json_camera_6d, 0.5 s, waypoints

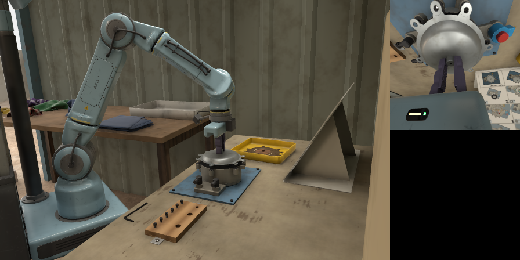R 83 56 975, 6 97 23, 46 -23 86, 15. Base. Camera 405, -4 -97 -24
{"arm": {"position": [0.083, 0.056, 0.975], "rotation": [-0.887, -0.059, 0.459, 0.459, -0.233, 0.857], "gripper": 0.015}, "base": [0.000, 0.000, 0.000]}

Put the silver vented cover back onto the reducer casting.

{"arm": {"position": [0.085, 0.068, 0.978], "rotation": [-0.888, -0.072, 0.455, 0.459, -0.233, 0.858], "gripper": 0.000}, "base": [0.000, 0.000, 0.001]}
